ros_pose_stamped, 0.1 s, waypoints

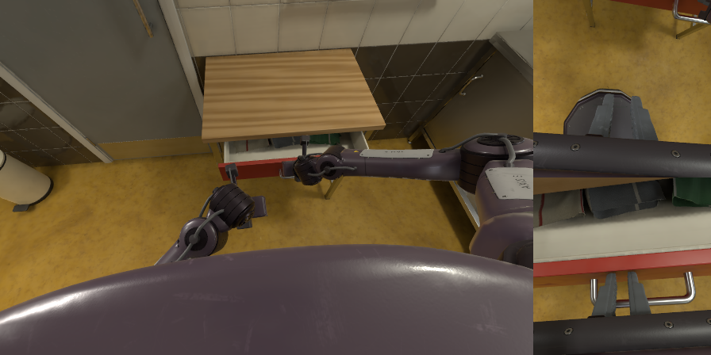R 530 -153 87, 58 3 -81, 0 -100 -3, 13. L 331 19 196, 28 -10 -96, 0 -99 10, 20. Base. Camera 118 -8 783, 47 -5 -88, -11 -99 0
right_pose: {position: {x: 0.5301, y: -0.1531, z: 0.0874}, orientation: {x: -0.952, y: 0.006, z: -0.307, w: 0.015}}
right_gripper: {position: 0.0130}
left_pose: {position: {x: 0.3309, y: 0.0188, z: 0.1961}, orientation: {x: 0.989, y: 0.006, z: 0.139, w: 0.052}}
left_gripper: {position: 0.0201}
base: {forward: 0.0000, left: 0.0000, turn_left: 0.000}

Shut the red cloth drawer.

right_pose: {position: {x: 0.5468, y: -0.1513, z: 0.0874}, orientation: {x: -0.954, y: 0.004, z: -0.300, w: 0.017}}
left_pose: {position: {x: 0.3317, y: 0.0189, z: 0.1958}, orientation: {x: 0.989, y: 0.005, z: 0.141, w: 0.052}}
base: {forward: 0.0007, left: 0.0000, turn_left: 0.000}
